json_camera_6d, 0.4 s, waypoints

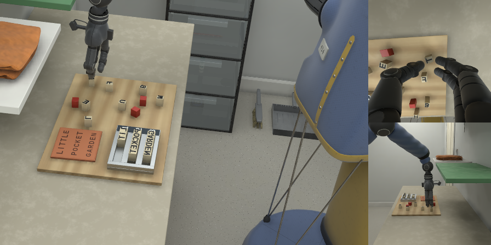R -287 -171 1955, -16 78 60, 19 -57 80, 24, tips 0 -24 177, 15 23 178, -15 22 178. Base. Camera 1148, 9 -79 -61
{"arm": {"position": [-0.287, -0.171, 1.955], "rotation": [-0.968, -0.242, 0.062, 0.195, -0.573, 0.796], "gripper": 0.024, "thumb": [0.000, -0.024, 0.177], "index": [0.015, 0.023, 0.178], "middle": [-0.015, 0.022, 0.178]}, "base": [0.000, 0.000, 0.000]}

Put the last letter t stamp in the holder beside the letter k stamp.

{"arm": {"position": [-0.290, -0.150, 1.969], "rotation": [-0.967, -0.243, 0.075, 0.206, -0.577, 0.791], "gripper": 0.024, "thumb": [0.000, -0.024, 0.177], "index": [0.015, 0.023, 0.178], "middle": [-0.015, 0.022, 0.178]}, "base": [0.000, 0.000, 0.000]}
